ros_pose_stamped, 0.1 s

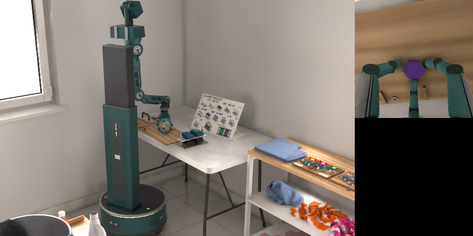R 247 -150 24, 0 0 -100, 90 43 0, 59, tips 0 -38 152, 32 19 152, -33 19 152. Base. Camera -2678 -1930 1288, 82 47 -32, 49 -87 0
pose: {position: {x: 0.2465, y: -0.1501, z: 0.0238}, orientation: {x: 0.535, y: 0.845, z: 0.000, w: 0.001}}
gripper: {position: 0.0585}
thumb: {thumb_x: 0.0000, thumb_y: -0.0378, thumb_z: 0.1520}
index: {index_x: 0.0324, index_y: 0.0187, index_z: 0.1519}
middle: {middle_x: -0.0325, middle_y: 0.0188, middle_z: 0.1521}
base: {forward: 0.0000, left: 0.0000, turn_left: 0.000}

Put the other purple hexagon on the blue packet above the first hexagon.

pose: {position: {x: 0.2464, y: -0.1501, z: 0.0241}, orientation: {x: 0.535, y: 0.845, z: -0.001, w: 0.001}}
gripper: {position: 0.0540}
thumb: {thumb_x: 0.0000, thumb_y: -0.0348, thumb_z: 0.1520}
index: {index_x: 0.0294, index_y: 0.0172, index_z: 0.1520}
middle: {middle_x: -0.0295, middle_y: 0.0173, middle_z: 0.1521}
